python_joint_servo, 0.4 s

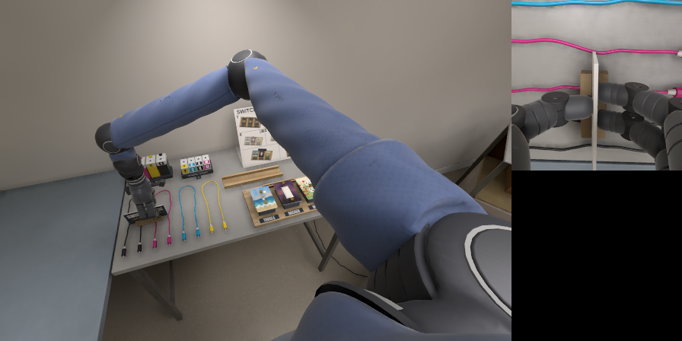R joints 93 14 -112 88 -68 3 0, 790 28 916, 0 1 -100, -96 27 0, 0, tips 0 -14 158, 15 8 160, -15 10 160. Torso joints 813. Base. Head -32 43. Camera 129 -47 1634, 62 -39 -69, -53 -85 0
arm.servo_j([1.618, 0.249, -1.957, 1.537, -1.188, 0.051, -0.002])
arm.gripper.move(0.000)
arm.move_thumb(0.000, -0.014, 0.158)
arm.move_index(0.015, 0.008, 0.160)
arm.move_middle(-0.015, 0.010, 0.160)
torso.move(0.813)
base.move(0.000, 0.000, 0.000)
head.move(-0.557, 0.750)

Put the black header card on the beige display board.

arm.servo_j([1.660, 0.273, -1.946, 1.586, -1.202, 0.062, 0.020])
arm.move_thumb(0.000, -0.010, 0.157)
arm.move_index(0.015, 0.005, 0.159)
arm.move_middle(-0.015, 0.007, 0.159)
torso.move(0.814)
